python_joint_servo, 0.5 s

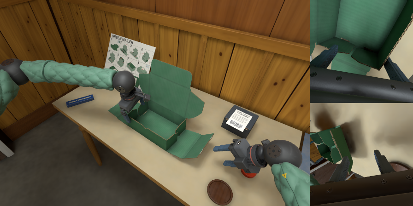R joints 90 65 -87 99 -55 68 -149, 785 -329 82, 3 67 -74, -4 -74 -67, 60. L joints 97 39 -92 107 85 -87 -18, 777 99 74, 19 1 -98, -98 -6 -19, 108. Torso joints 460. Base. Camera 360 -347 697, 57 45 -69, 60 -80 -2
right.servo_j([1.567, 1.126, -1.522, 1.720, -0.952, 1.190, -2.607])
right.gripper.move(0.060)
left.servo_j([1.695, 0.674, -1.605, 1.873, 1.486, -1.517, -0.307])
left.gripper.move(0.108)
torso.move(0.460)
base.move(0.000, 0.000, 0.000)

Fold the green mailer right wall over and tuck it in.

right.servo_j([1.540, 1.133, -1.522, 1.711, -0.956, 1.182, -2.636])
left.servo_j([1.679, 0.661, -1.606, 1.854, 1.508, -1.518, -0.312])
left.gripper.move(0.106)
